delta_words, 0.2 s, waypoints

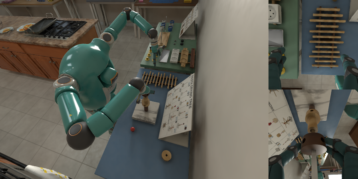R 7 632 499, 17 85 50, -95 0 31, 51, tips 0 -35 145, 12 34 146, -12 34 147. L 131 711 916, 16 99 -5, -32 0 -95, 126, tips 0 75 145, 12 -74 147, -12 -74 147. Base. Camera 902, -8 77 63, 100 10 0

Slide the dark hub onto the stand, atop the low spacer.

R down 34 tipaway 0 close 14t500512498i500490498m500490499 L right 0 B501500500
